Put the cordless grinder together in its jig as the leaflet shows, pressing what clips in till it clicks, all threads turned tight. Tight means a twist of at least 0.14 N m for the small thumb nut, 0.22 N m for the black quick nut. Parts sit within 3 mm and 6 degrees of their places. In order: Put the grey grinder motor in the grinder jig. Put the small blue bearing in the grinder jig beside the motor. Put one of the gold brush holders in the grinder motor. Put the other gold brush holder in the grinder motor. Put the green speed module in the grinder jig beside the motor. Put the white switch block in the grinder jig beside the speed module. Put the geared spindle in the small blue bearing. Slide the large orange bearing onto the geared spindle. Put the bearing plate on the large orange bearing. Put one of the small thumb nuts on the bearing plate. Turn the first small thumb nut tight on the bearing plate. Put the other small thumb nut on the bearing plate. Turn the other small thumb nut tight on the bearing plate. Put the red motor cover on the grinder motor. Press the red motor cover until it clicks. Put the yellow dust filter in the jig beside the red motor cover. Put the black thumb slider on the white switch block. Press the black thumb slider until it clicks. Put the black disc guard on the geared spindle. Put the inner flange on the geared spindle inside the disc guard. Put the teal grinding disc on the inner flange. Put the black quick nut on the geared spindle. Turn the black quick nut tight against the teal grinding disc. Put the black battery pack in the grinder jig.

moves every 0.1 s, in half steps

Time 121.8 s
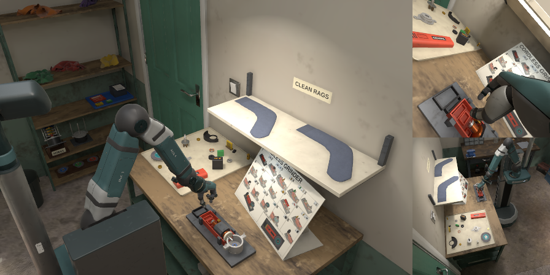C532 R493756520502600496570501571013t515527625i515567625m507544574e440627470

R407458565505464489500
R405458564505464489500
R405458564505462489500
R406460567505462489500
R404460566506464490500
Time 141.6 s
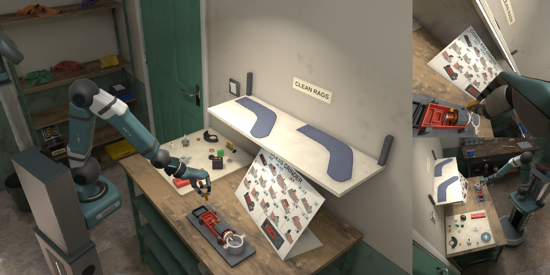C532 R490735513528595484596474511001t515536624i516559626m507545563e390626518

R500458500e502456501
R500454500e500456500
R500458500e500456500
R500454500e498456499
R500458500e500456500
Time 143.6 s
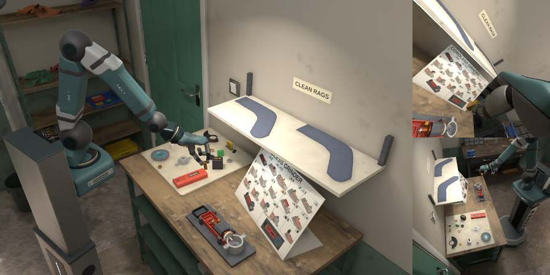C532 R490696513528595484596474511001t515536624i516559626m507545563e392586518

hold
hold
hold
B500500504
B500500511
B500500521
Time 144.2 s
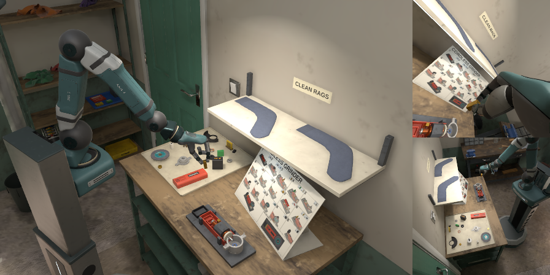C532 R490696515528595485596474513001t515536624i516559626m507545563e392586519

B500500530
R501500503 B500500538
B500500545
B500500552
B500500558
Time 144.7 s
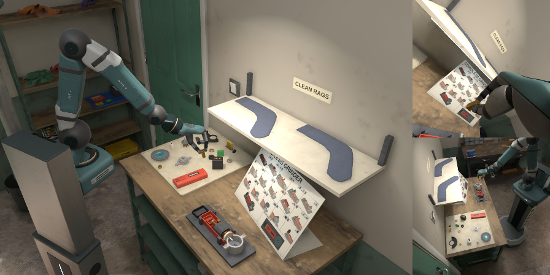C532 R488696535530595489592474527001t515536624i516559626m507545563e390586522

B500500564
R499498502 B500500571
B500500576
B500500580
B500500582
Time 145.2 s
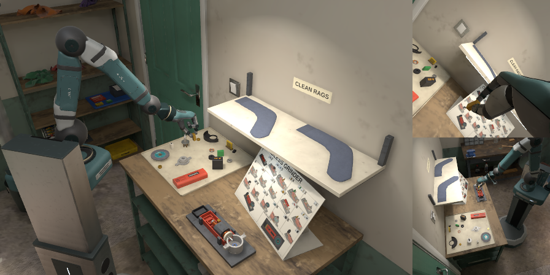C532 R478696563532595497584474548001t515536624i516559626m507545563e385586528

B500500585
B500500587
B500500589
B500500589
B500500590
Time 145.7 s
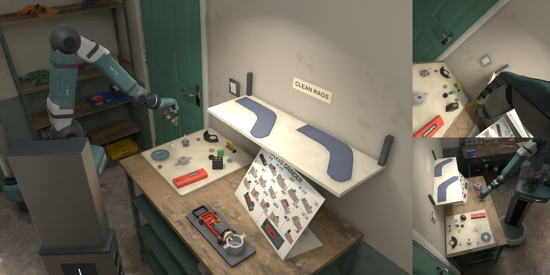C532 R453696598531595508563474573001t515536624i516559626m507545563e378586534

B500500587
B500500585
B500500582
B500500579
B500500573
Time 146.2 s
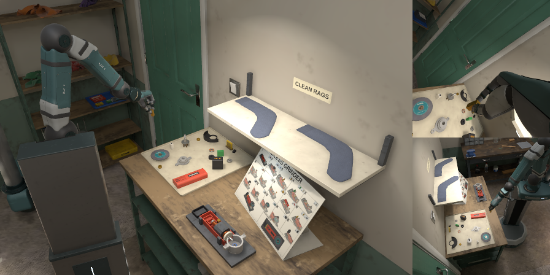C532 R423696620527595516539474588001t515536624i516559626m507545563e370586537

B500500568
B500500563
R500500500 B500500557
B500500549
B500500542
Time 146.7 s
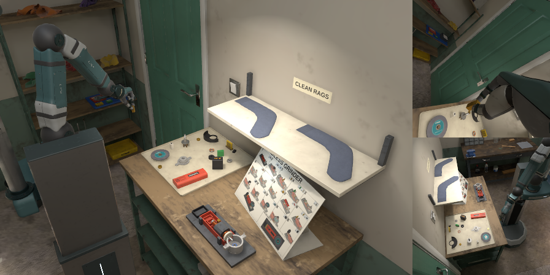C532 R401696629524595521521474594001t515536624i516559626m507545563e363586538

R500500500 B500500534
B500500526
B500500518
R503500499 B500500509
hold
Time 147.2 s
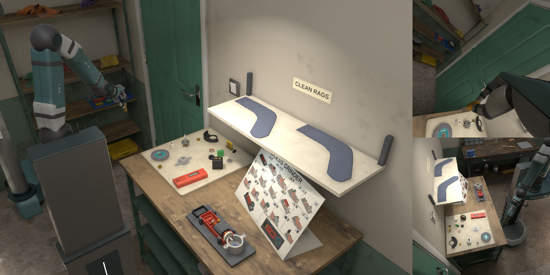C532 R391696632522595523513474596001t515536624i516559626m507545563e361586538

hold
hold
hold
B497500500
B488500500
B476500500
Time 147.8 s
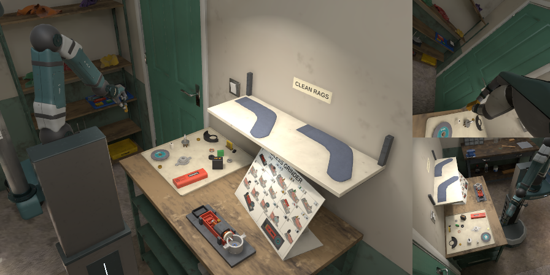C532 R392696631522595523513474596001t515536624i516559626m507545563e362586536

B463500499
B452500499
B443500498
B437500498
B433500498
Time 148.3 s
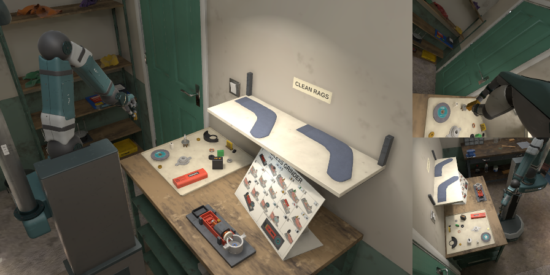C532 R409696607522595523514474595001t515536624i516559626m507545563e377586516

B431500498
B431500498
B434500498
B440500498
B448500498
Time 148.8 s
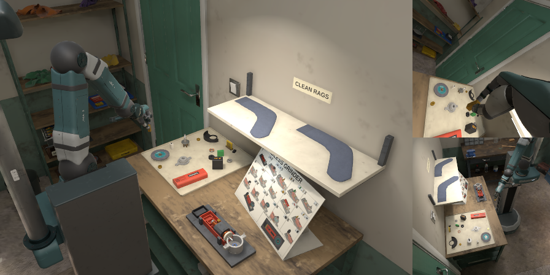C532 R429696580522595523514473595001t515536624i516559626m507545563e396586489

B457500498
B468500499
B480500500
hold
hold
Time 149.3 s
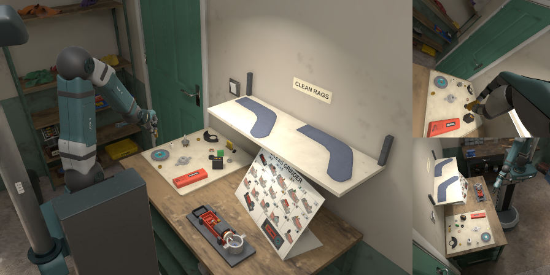C532 R436696570522595523515473595001t515536624i516559626m507545563e405586477

hold
hold
hold
R505504496500502500500
R512510491500504500500
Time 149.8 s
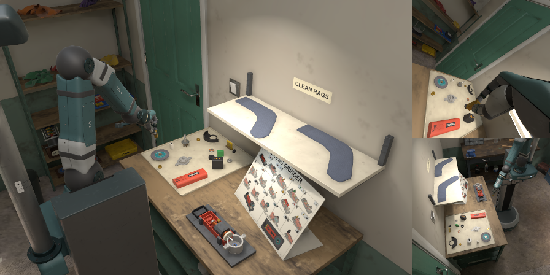C532 R437697570523595523515474595001t515536624i516559626m507545563e405586477

R532524478500510500500
R552538464500516500500
R567552452500520500500
R576558448498522499500t502508498i501491497
R578560445497524501500
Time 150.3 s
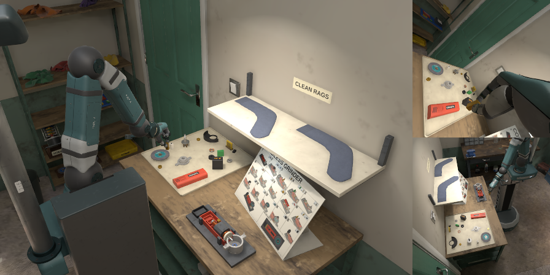C532 R451708560525595519530474592001t516536625i516558625m507545563e411588483

R581558444498524499500
R580558441498524499500
R580560438498526499500
R575562434500526500500
R572562431500526500500
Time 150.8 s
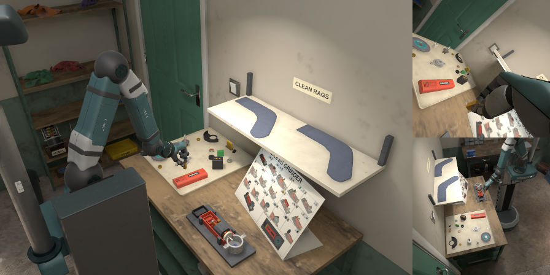C532 R470723545528595512549475583001t516536625i516558625m507545563e425595492

R568562427498524499500
R563560424498524499500
R558560420498526499500
R555562417499526502500
R554562416497526501500
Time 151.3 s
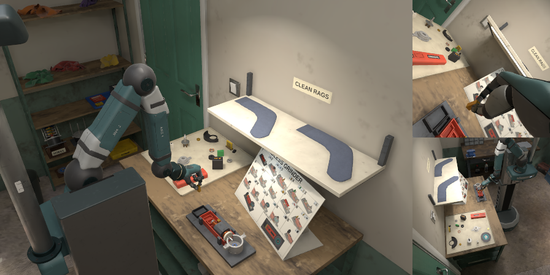C532 R483738527529595506565476572001t516536625i516558625m507545563e444606495

R553560417498526499500
R552560419498524499500
R547562423500524500500
R536562440500518500500
R525560459500512500500
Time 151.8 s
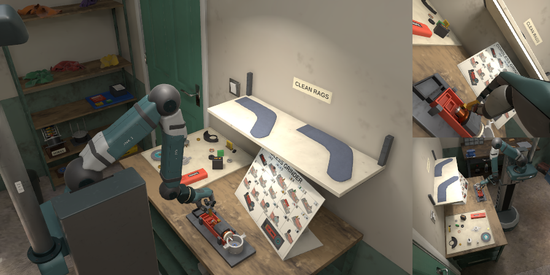C532 R495755508529596499579476557001t516536625i516558625m507545563e462621491

R512556479t500509497
R505550491498502499500
R502536497
R501520498
R500508500
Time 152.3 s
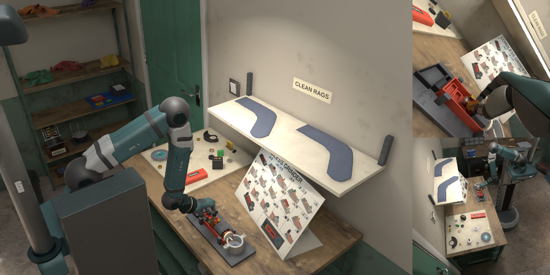C532 R496765506530595498579476556001t516536625i516558625m507545563e469633491

hold
hold
hold
hold
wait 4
R498502499
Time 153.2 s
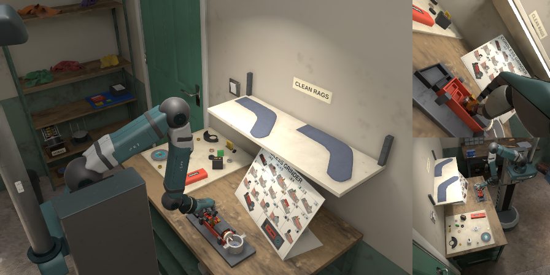C532 R496765506530595498579476556001t516536625i516558625m507545563e469633492

R498506499501500503500
R500510500500500504500
R499512502
R499510502499500502500
R500508500
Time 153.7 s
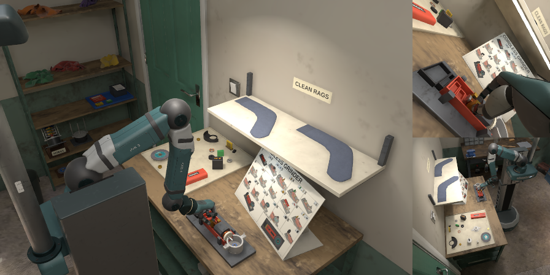C532 R496767506528596498580478556001t516536625i516558625m507545563e470634492

hold
hold
hold
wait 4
Rt499508498
hold
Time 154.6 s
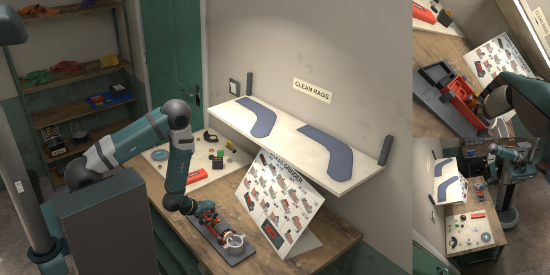C532 R496768506528596498580478556001t515536625i516558625m507545563e470635492

R500502500
R500506500499500502500
R500508500t501509497
R500508500
R500508500
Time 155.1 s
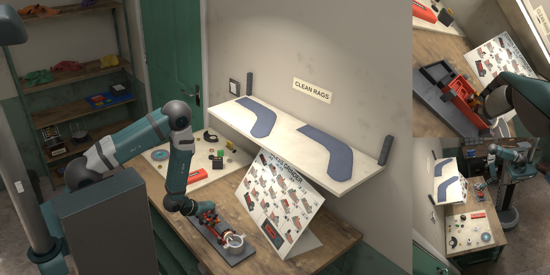C532 R496769506527596497580479556001t514536624i516558625m507545563e470636492

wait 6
Rt502507498
hold
hold
hold
R498502499
